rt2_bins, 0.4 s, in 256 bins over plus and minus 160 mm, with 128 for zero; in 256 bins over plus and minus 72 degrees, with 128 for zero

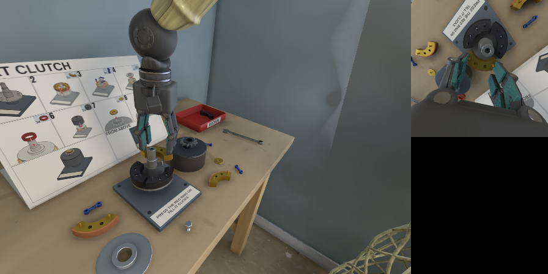R 822 -335 118, -1 -1 -100, 95 -31 -1, 53. Camera 804 76 375, -20 -84 -50, -98 18 10

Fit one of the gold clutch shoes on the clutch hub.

0 129 129 122 128 128 128 154
